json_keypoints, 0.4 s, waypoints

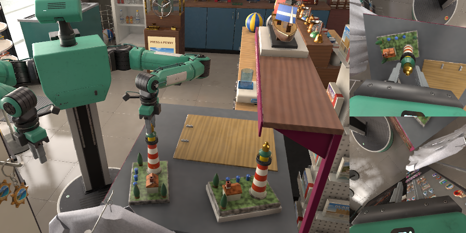R 631 -199 337, 0 1 -100, 88 48 1, 28. L 525 224 263, 1 0 -100, -77 64 -1, 38. Base. Camera 1501 -85 954, -78 33 -53, 41 91 -2
{"right": {"points": [630.5, -200.6, 457.0, 609.6, -210.7, 336.8, 651.6, -187.7, 337.2]}, "left": {"points": [524.1, 224.3, 383.2, 502.6, 242.2, 263.0, 546.9, 205.4, 263.4]}, "base": [0.0, 0.0, 0.000]}

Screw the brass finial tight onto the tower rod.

{"right": {"points": [630.4, -200.3, 457.0, 609.6, -210.6, 336.9, 651.6, -187.6, 337.2]}, "left": {"points": [523.8, 224.7, 382.9, 496.2, 218.2, 262.8, 552.7, 229.6, 263.0]}}
